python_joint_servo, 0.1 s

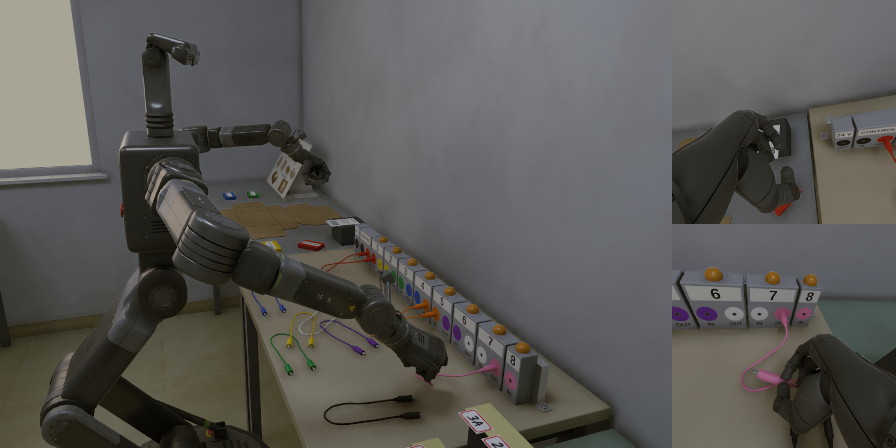R joints 67 86 -93 87 93 -20 35, 457 -519 56, 17 40 -90, 88 -47 -4, 0, tips 17 38 106, 19 55 108, 7 45 65, -10 43 58, -22 42 52. L joints 85 76 -78 108 69 -60 63, 505 359 233, 11 -30 -95, -94 -34 0, 13, tips 17 -27 107, 18 -67 108, 6 -43 74, -10 -41 66, -22 -39 59. Torso joints 312. Base. Camera -6 -1337 652, 31 90 -30, 95 -32 1
right.servo_j([1.161, 1.496, -1.624, 1.521, 1.629, -0.351, 0.620])
right.gripper.move(0.000)
right.move_thumb(0.017, 0.038, 0.106)
right.move_index(0.019, 0.055, 0.108)
right.move_middle(0.007, 0.045, 0.065)
right.move_ring(-0.010, 0.043, 0.058)
right.move_little(-0.022, 0.042, 0.052)
left.servo_j([1.476, 1.330, -1.360, 1.886, 1.204, -1.053, 1.093])
left.gripper.move(0.013)
left.move_thumb(0.017, -0.027, 0.107)
left.move_index(0.018, -0.067, 0.108)
left.move_middle(0.006, -0.043, 0.074)
left.move_ring(-0.010, -0.041, 0.066)
left.move_little(-0.022, -0.039, 0.059)
torso.move(0.312)
base.move(0.000, 0.000, 0.000)

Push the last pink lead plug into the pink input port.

right.servo_j([1.170, 1.468, -1.615, 1.525, 1.164, -0.416, 1.232])
right.move_thumb(0.018, 0.041, 0.105)
right.move_index(0.019, 0.052, 0.106)
right.move_ring(-0.010, 0.043, 0.057)
right.move_little(-0.021, 0.041, 0.051)
left.move_index(0.017, -0.067, 0.108)
left.move_ring(-0.010, -0.041, 0.065)
left.move_little(-0.021, -0.039, 0.058)
